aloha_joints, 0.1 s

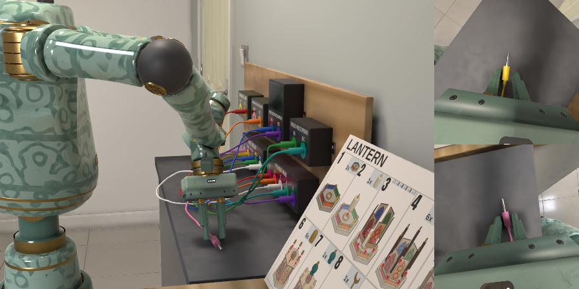R joints 95 44 -126 112 -144 96 -48, 399 -310 22, 4 -42 -91, -100 -9 0, 23. L joints 93 32 -121 89 -128 100 -37, 453 277 24, -14 41 -90, 92 40 3, 26. Torso joints 374. Base. Camera 230 -1344 442, 16 96 -21, 99 -17 0
[1.616, 0.555, -2.108, 1.553, -2.233, 1.739, -0.637, 0.23, 1.660, 0.762, -2.204, 1.956, -2.512, 1.676, -0.835, 0.21, 0.374, 0.000, 0.000, 0.000]

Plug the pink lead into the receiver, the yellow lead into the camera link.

[1.602, 0.552, -2.108, 1.546, -2.237, 1.727, -0.630, 0.23, 1.643, 0.758, -2.205, 1.946, -2.519, 1.664, -0.825, 0.21, 0.374, 0.000, 0.000, 0.000]
